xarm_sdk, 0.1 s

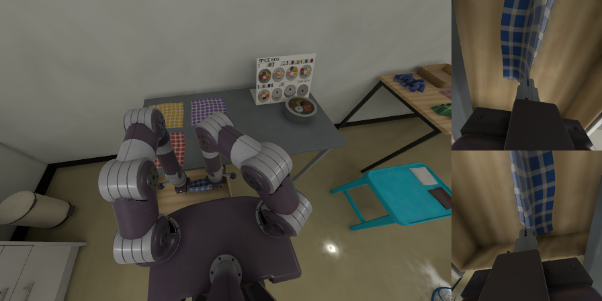R 299 -10 767, 0 0 -100, 100 0 0, 3. L 305 163 768, -1 0 -100, -100 0 1, 3. Base. Head -10 58. Camera 10 -11 1586, 52 -9 -85, -17 -99 0
right.set_servo_cartesian([299.0, -9.9, 766.7, 179.8, -0.2, 90.1])
right.set_gripper_position(25)
left.set_servo_cartesian([304.9, 163.0, 767.8, 179.6, -0.1, -90.1])
left.set_gripper_position(23)
base.move(0.0, 0.0, 0.0)
head.move(-9.9, 58.0)

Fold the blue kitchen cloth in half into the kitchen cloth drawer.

right.set_servo_cartesian([287.4, -10.3, 756.0, 179.6, -0.1, 90.0])
right.set_gripper_position(53)
left.set_servo_cartesian([292.5, 163.6, 757.0, 179.6, -0.1, -90.1])
left.set_gripper_position(43)
base.move(0.0, 0.1, 0.0)
